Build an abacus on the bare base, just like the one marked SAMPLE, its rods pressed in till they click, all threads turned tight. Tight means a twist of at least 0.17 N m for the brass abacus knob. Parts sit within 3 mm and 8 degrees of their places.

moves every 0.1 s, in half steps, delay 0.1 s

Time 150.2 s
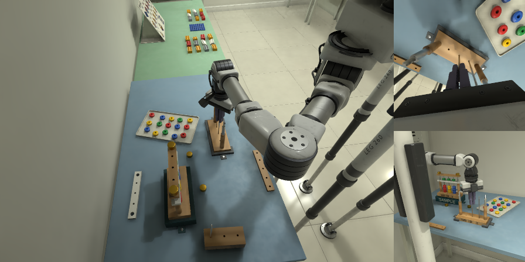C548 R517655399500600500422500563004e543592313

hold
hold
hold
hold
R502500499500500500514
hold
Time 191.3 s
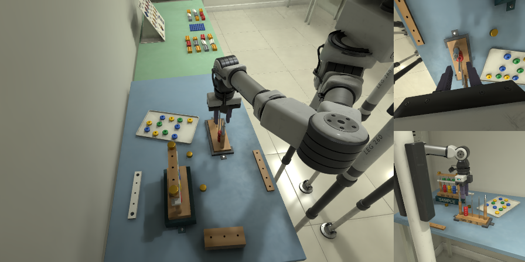C548 R518643388499600500401499488033e555575306

R446474521
R428520531
R426550544
R432560555502500499500
R444562566
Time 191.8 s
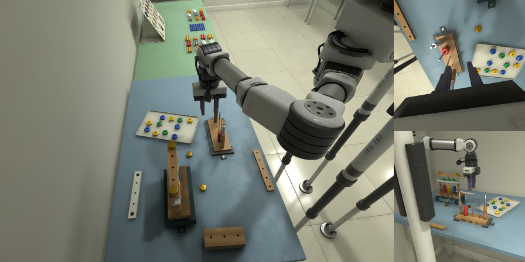C548 R504639394500600500401500488036e545573314

R450562570
R454560575
R456562576
R460566575
R464570567
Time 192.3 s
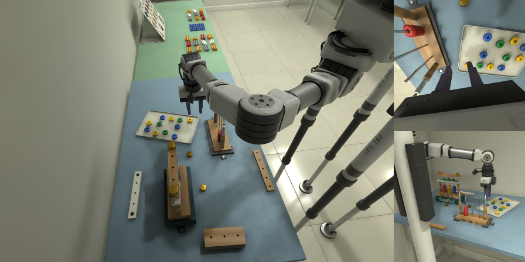C548 R491655412501600500401501488036e527582330

R474566549
R484556529
R492534513
hold
hold
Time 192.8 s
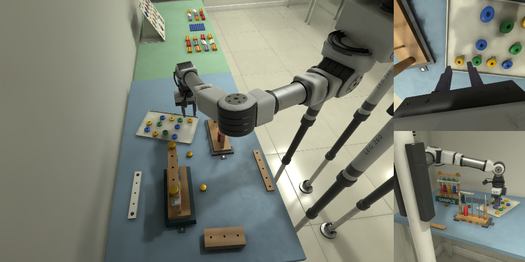C548 R485670423500600500401500488036e520591342

hold
R502518499
R502538499
R503542501
R500532500
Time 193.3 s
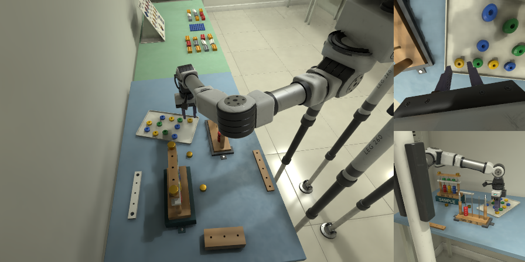C548 R485674423500600500401500488036e520593342

R500518500
hold
hold
R500500500500500500485
hold
hold
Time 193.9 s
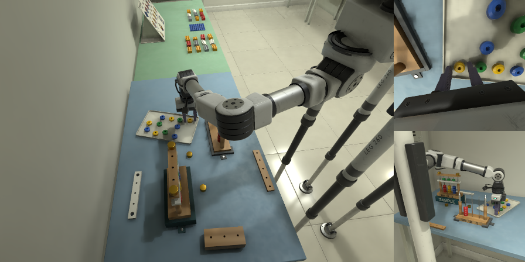C548 R485678423500600500401500488036e519595342

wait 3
R500500500500500500496
hold
hold
R500472500
R501444497
R509418490
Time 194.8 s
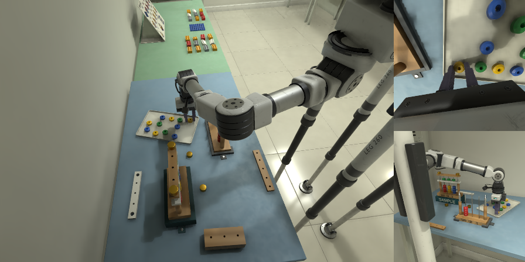C548 R485676423500600500401500488024e520594342

R522410484e515456476
R533408474e524454464
R543416466e530456458
R553424459
R560430454
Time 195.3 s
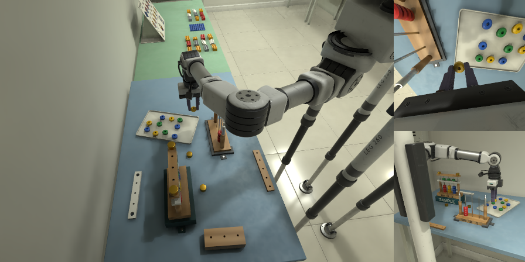C548 R491654418499600501401499488024e525582334

R565438450
R569444447
R572450446
R569458447
R553484459
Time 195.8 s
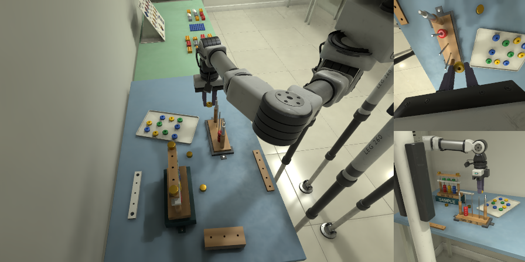C548 R508638405499600501401499488024e539573320

R535508473
R519514487
R507506496499502498500
hold
hold
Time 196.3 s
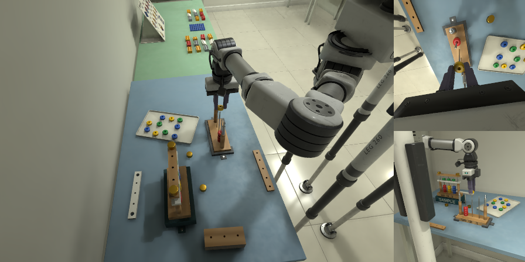C548 R517637399500600501401500489024e546572313

R497516499
R497530499
R500542500
R501552502
R500570500
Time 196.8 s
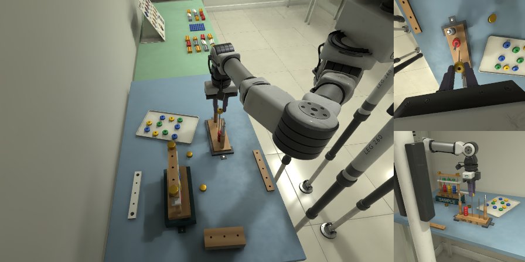C548 R517642399501600500401501489024e545575313

R499582498
R500572500
R500552500500498500510
R500528500
R498512501
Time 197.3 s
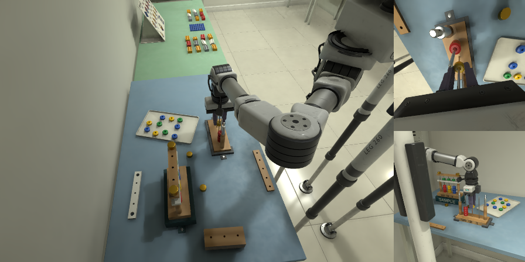C548 R517660399501600500401501489024e542583314

hold
hold
hold
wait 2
R500468500
R502434499
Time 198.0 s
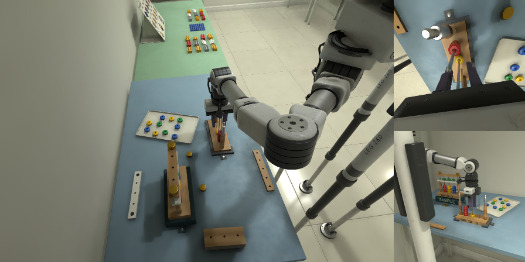C548 R517661399501600500401501488034e542584314

R502406499e515460495
R496402501e513456500
R477420512500496500500e494464515
R455452524500490500500
R430490537500486500500
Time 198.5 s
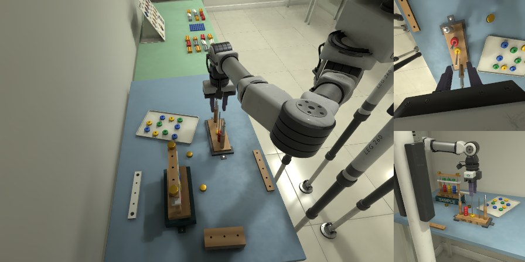C548 R514639400500600500401500486034e544574314

R414520546500484500500
R405536549500482500500
R405542549500480500500
R405542549499478503500
R407544551499478503500
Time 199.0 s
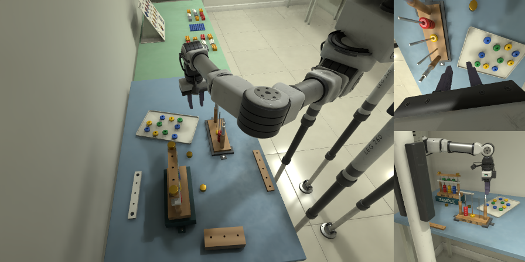C548 R491646412501600500404501471034e530576328

R407546549501478502500
R410550546501480502500
R416562544501480502500
R425570540501482502500
R448572526501484502500
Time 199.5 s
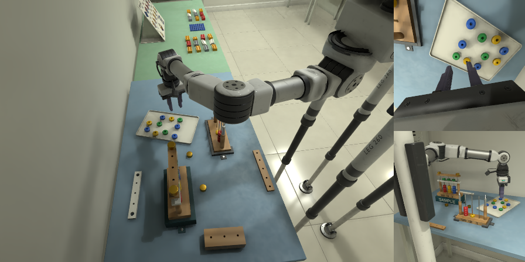C548 R469659423501600500411501454034e518585347

R471564514499488503500
R489540504
hold
R500502500
hold
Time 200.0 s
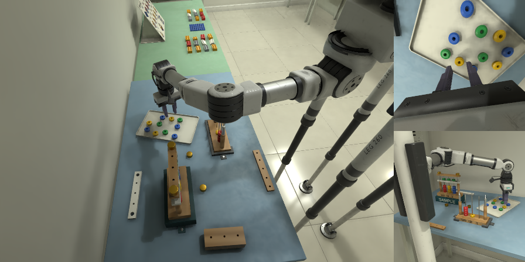C548 R463670426500600499415500448034e514592355

R500504500
R498520501
R498538501
R500542500
R500534500
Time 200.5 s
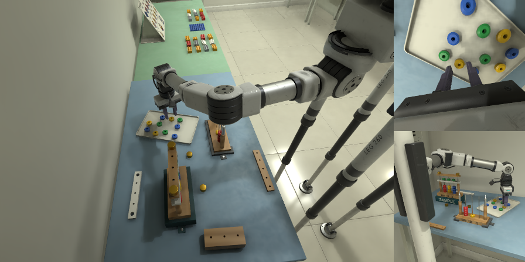C548 R463675426500600499415500448034e514594355

R500518500
hold
hold
R500500500500500500487
hold
hold
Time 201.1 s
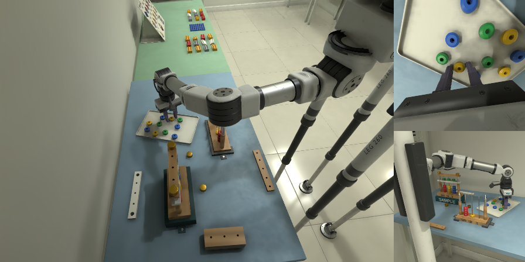C548 R463678426500600499415499448034e514596356

hold
hold
hold
R505468496500502500494
R516436492500506500500
R542420479500512500500
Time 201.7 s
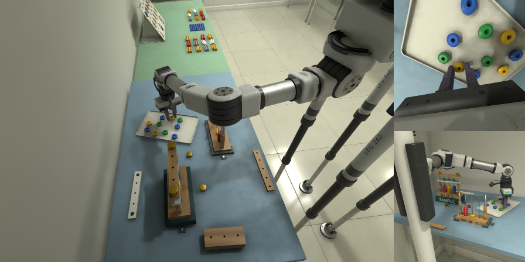C548 R464674426500600499414499449025e514595355

R566424465502516499500
R582432455502518499500
R589438453499520498500e540466425
R592442454499522498500e545466428
R593444451499522498500
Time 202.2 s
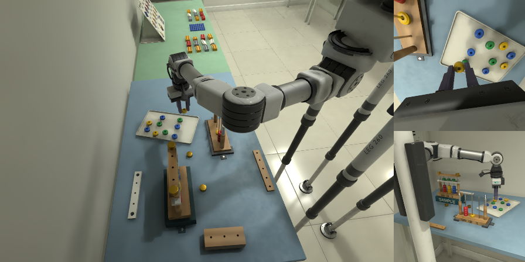C548 R482656416499600500407499463025e522583339

R593444451499522498500
R593444451499522498500
R593444451499522498500
R592448454501520497500
R579464460499516498500
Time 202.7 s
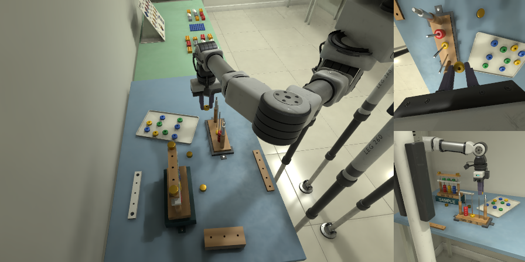C548 R506641404499600500402499481025e537574321

R561482469499512498500
R534494482
hold
hold
R500502500
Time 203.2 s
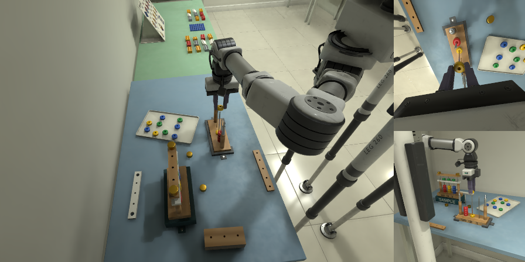C548 R517637399500600500401500488025e546571313

R500504500
R500514500
R500526500
R500542500
R500554500
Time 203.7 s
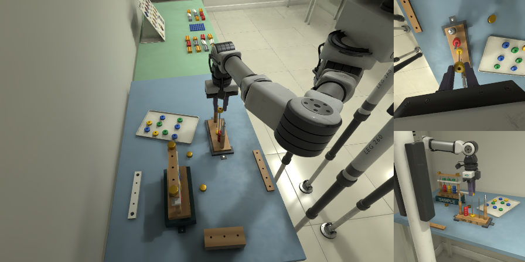C548 R517641399500600500401500488025e546572313

R500570500
R499580498
R500570500
R500550500500500500510
R500528500500500500508
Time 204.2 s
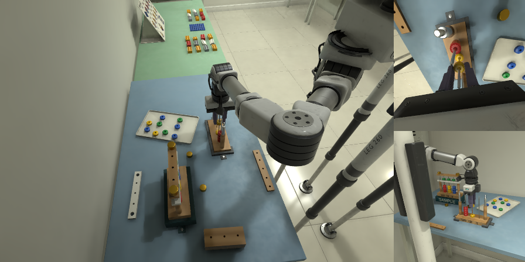C548 R517659399500600500401500488025e543580314

hold
R500502500
hold
hold
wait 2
R500470500e506490498
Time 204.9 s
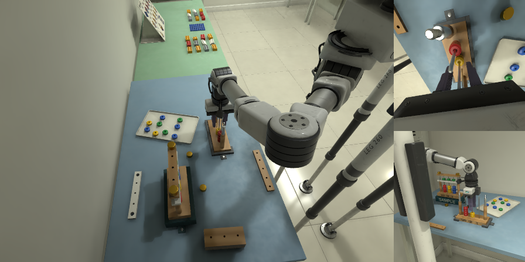C548 R517661399500600500401500488033e542582314

R500438500e511472496
R499410498e516456497
R498402501500502500500e515452499
R480420503500506500500e504466505
R457448504500510500503
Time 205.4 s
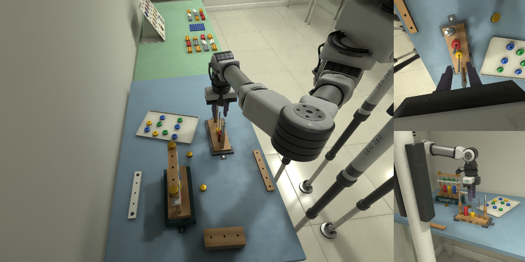C548 R517645399500600501401500488033e545575313

R428486506500516500500
R407516506500520500500
R398536510500524500500
R398540510500524500500
R399542509501526502500
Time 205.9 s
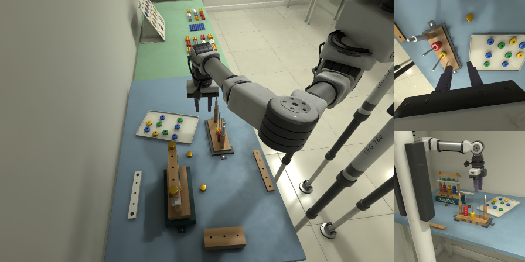C548 R498642400501600501400501503036e538576319

R397542508499526503500
R397544508499526503500
R397542508501526502500
R399544507501526502500
R399544509501524502500
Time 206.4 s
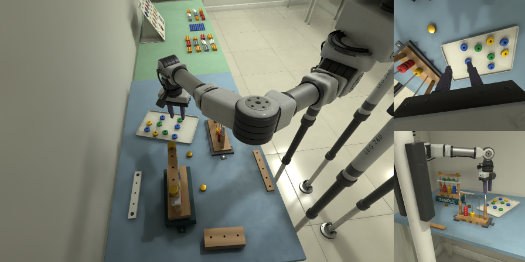C548 R472653402501600500403501526036e527584331

R401550508499524504500
R408554508499522504500
R430556505499518503500
R456552502501514502500
R479534501
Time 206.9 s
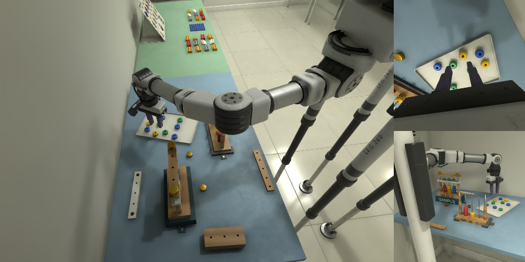C548 R449665404501600500411501545036e517594347

hold
hold
hold
R502520499
R504538501
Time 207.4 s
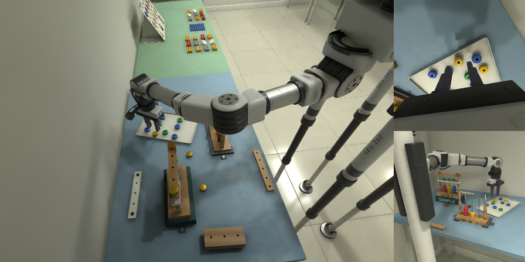C548 R446670404500600501412500548036e517596349

R504544501
R500534500
R500518500
hold
hold
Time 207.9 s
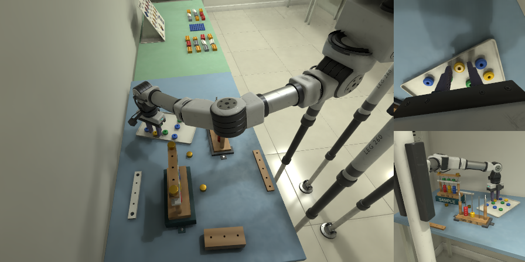C548 R447678404500600501412500547036e517600349

R500500500500500500485
hold
R500502500
hold
hold
hold
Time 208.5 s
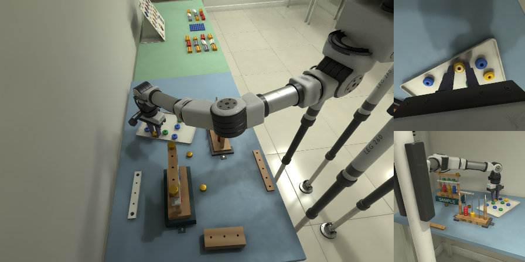C548 R447678404500600501412500548025e517600349

R500502500500500500494
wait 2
R506470500500498500500
R516440499499494498500
R543422496500486500500
R572428494500480500500
R592438492499478498500
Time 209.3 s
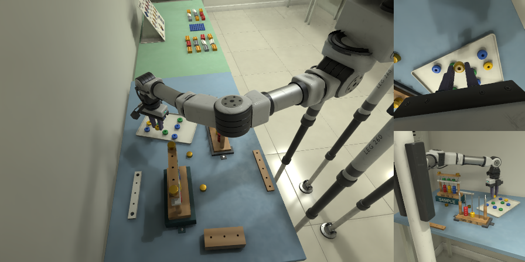C548 R453666403499600500409499541025e518595345

R599446492499476498500
R603450492499474498500e541466440
R605450492499474498500e542470443
R603450492501474496500
R602452490501472496500
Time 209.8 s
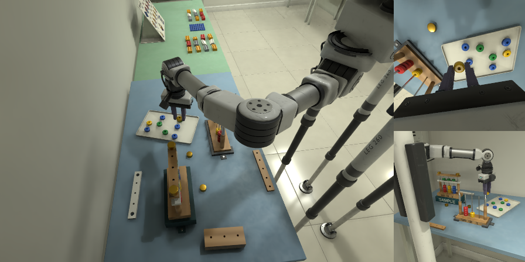C548 R479652402499600500402499521025e528584328

R602452490499472498500
R605452492499474498500
R605452492499476498500
R601456493501478497500
R587470494501480497500
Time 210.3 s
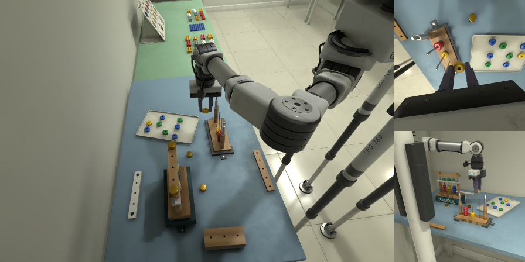C548 R505640400499600500400499498025e540575318

R566488495499486498500
R537498498499492498500
hold
hold
hold
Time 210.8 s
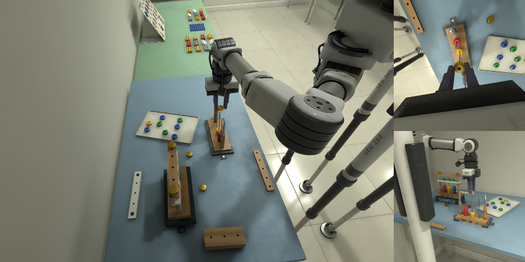C548 R517637399500600500401500489025e546571314

R498514501
R497528499
R497542499
R500552500
R500570500
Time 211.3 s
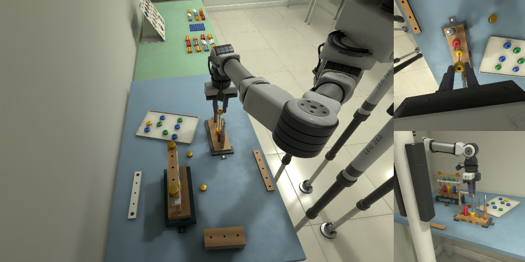C548 R517644399501600500401501489025e545573314

R500580500
R500572500
R500552500500500500510
R500528500500500500508
R498512501
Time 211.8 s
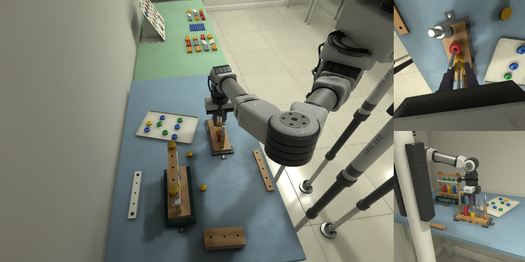C548 R517661399501600500401501489025e542581314

hold
hold
hold
hold
hold
R502466499e508488493
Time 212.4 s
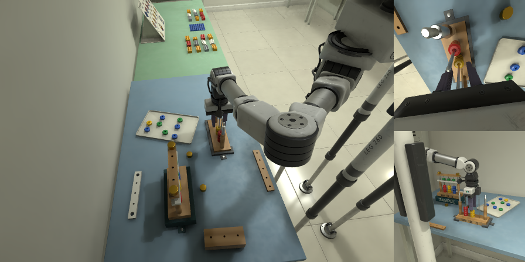C548 R517661399501600500401501489033e542582315

R502430499
R500402500
R494398502500500500503
R469424508500502500500
R440460516500506500500
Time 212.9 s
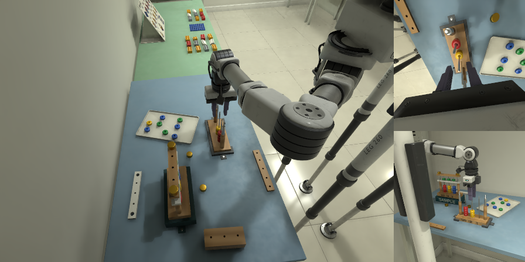C548 R516644399500600500401500489033e545574314

R414500525500508500500
R398526529500508500500
R394540530501510502500
R392542530501510502500
R392544530501510502500
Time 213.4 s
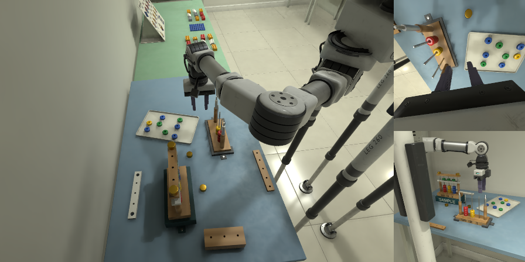C548 R495643404501600500400501495036e534576324

R392544530501510502500
R394544530501512502500
R392544530501512502500
R392546530501510502500
R392546530501510504500
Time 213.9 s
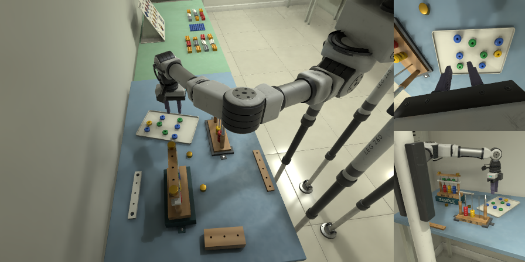C548 R467654412501600500400501505036e521585340

R394546530501510504500
R398546529499508503500
R415546525499506503500
R440544516499506504500
R467530507
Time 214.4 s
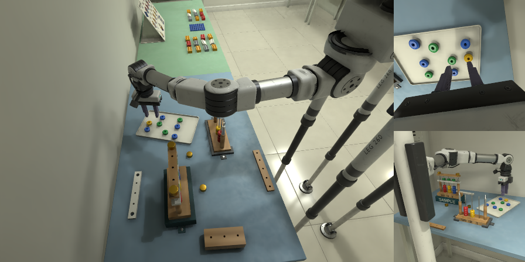C548 R442666419501600500401501513036e512595364

R488512502501502502500
R498502501
hold
R500504500
R499520503
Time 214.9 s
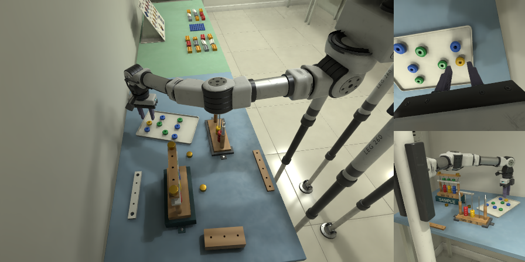C548 R438670420500600500401500515036e511597369

R497536503
R497542503
R498534501
R500518500
hold
